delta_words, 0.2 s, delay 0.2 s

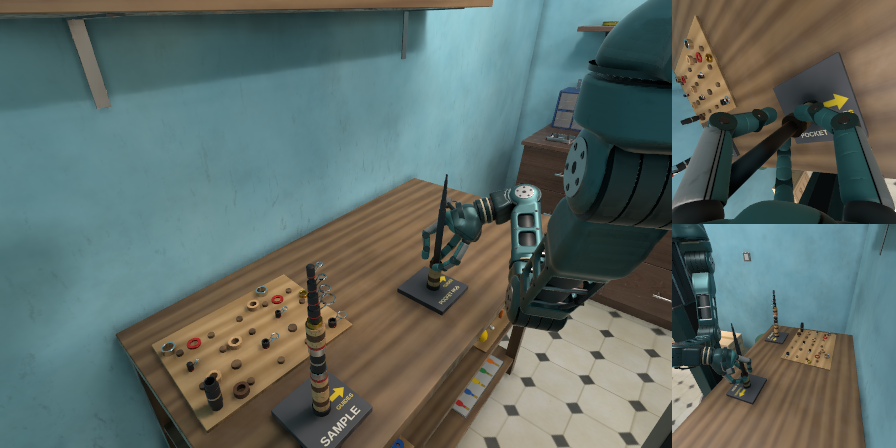R 223 526 746, -55 83 -4, 81 53 -26, 27, tips 0 -19 151, 20 11 152, -20 12 152. Base. Camera 625, -2 49 87, 100 3 0

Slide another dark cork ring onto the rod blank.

R down 1 tipaway 0 close 14t500500500i495497498m506497498 B500500500
